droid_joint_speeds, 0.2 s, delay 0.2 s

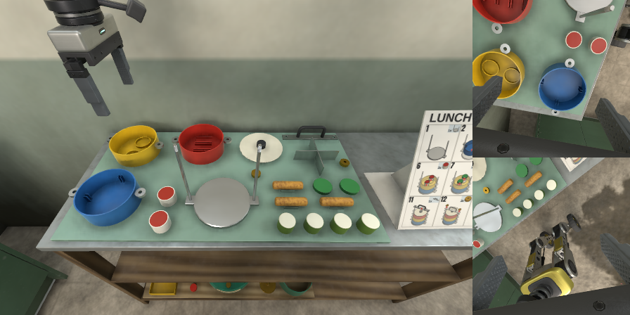R joints 16 123 23 99 -41 111 -131, 271 -358 508, 8 14 -99, -40 -90 -17, 110. L joints 105 43 -89 83 -80 102 -49, 497 239 314, 0 0 -100, -100 1 0, 110. Torso joints 464. Base. Head 0 46. Camera 120 0 518, 69 0 -72, 0 -100 0

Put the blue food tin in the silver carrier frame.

[0.57, -0.64, -0.72, 0.23, -0.29, -0.22, 0.89, 0.00, 0.00, 0.00, 0.00, 0.00, 0.00, 0.00, 0.00, 0.00, 0.002, 0.000, 0.000, 0.00, 0.00, 0.00]
